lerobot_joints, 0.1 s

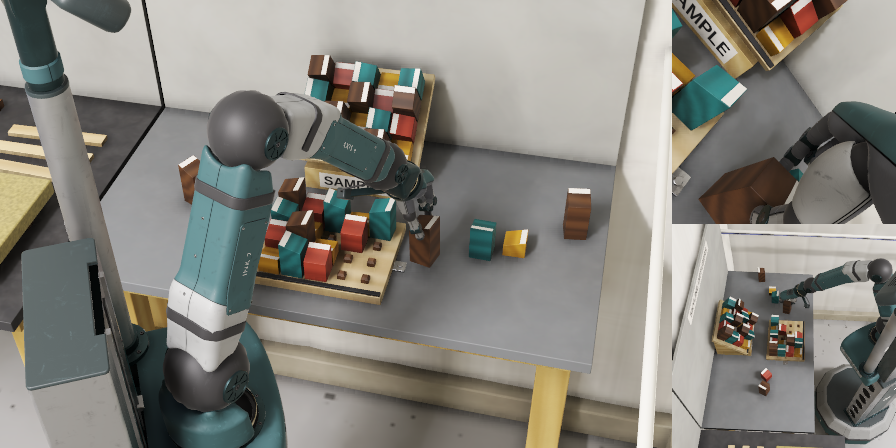R joints -38 16 120 4 -22, 474 321 113, 19 -13 -97, 58 82 1, 21, tips 15 21 124, 15 71 125, 6 44 65. Torso joints 590. Base. Camera 52 -913 1270, 16 73 -66, 97 -25 -4
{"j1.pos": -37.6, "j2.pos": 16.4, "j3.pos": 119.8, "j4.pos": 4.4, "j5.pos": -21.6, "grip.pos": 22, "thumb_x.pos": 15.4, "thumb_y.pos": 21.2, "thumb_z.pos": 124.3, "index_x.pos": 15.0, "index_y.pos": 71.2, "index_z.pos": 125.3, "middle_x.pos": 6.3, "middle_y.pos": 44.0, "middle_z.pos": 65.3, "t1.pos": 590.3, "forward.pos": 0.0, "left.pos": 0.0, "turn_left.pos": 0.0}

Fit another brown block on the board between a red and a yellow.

{"j1.pos": -42.9, "j2.pos": 9.3, "j3.pos": 123.8, "j4.pos": 8.3, "j5.pos": -20.3, "grip.pos": 7, "thumb_x.pos": 16.6, "thumb_y.pos": 37.5, "thumb_z.pos": 120.5, "index_x.pos": 16.8, "index_y.pos": 55.3, "index_z.pos": 121.4, "middle_x.pos": 6.3, "middle_y.pos": 44.1, "middle_z.pos": 63.8, "t1.pos": 590.3, "forward.pos": 0.0, "left.pos": 0.0, "turn_left.pos": 0.0}
